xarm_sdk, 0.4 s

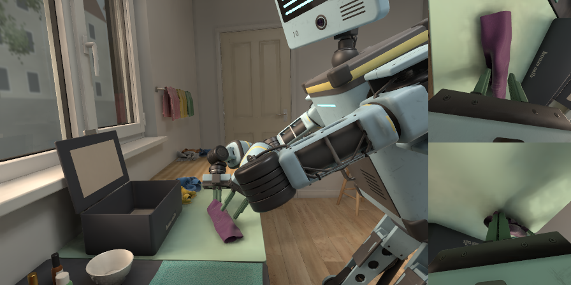R 518 -115 20, -1 57 -82, -100 -1 0, 2. L 460 -2 50, 58 7 -81, 81 8 58, 38. Base. Camera 390 794 389, 14 -98 -14, -99 -13 -5
right.set_servo_cartesian([517.6, -114.6, 19.9, 179.8, 34.7, -89.3])
right.set_gripper_position(14)
left.set_servo_cartesian([459.6, -1.8, 50.0, 144.5, -0.4, 96.1])
left.set_gripper_position(295)
base.move(0.0, 0.0, 0.0)

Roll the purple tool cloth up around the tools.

right.set_servo_cartesian([517.5, -114.4, 18.8, 179.8, 34.5, -89.3])
right.set_gripper_position(1)
left.set_servo_cartesian([450.5, 8.5, 82.8, 147.6, -0.5, 100.6])
